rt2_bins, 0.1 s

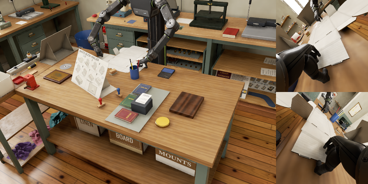R 529 -240 1, 2 14 -99, 16 98 14, 28, tips 13 11 90, 13 68 91, 5 37 63, -8 34 56, -18 33 50. L 458 266 1, 5 -13 -99, -42 90 -14, 28, tips 13 -11 90, 13 -67 91, 5 -37 63, -8 -33 56, -18 -33 50. Base. Camera 1924 1622 1155, -58 -57 -58, -66 75 -7

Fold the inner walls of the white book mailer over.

0 128 130 131 128 128 128 165 128 128 128 128 128 128 128 128 128 128 128 128 128 128 128 128 126 131 128 128 128 167 128 128 128 128 128 128 128 128 128 128 128 128 128 128 128 128 128 128
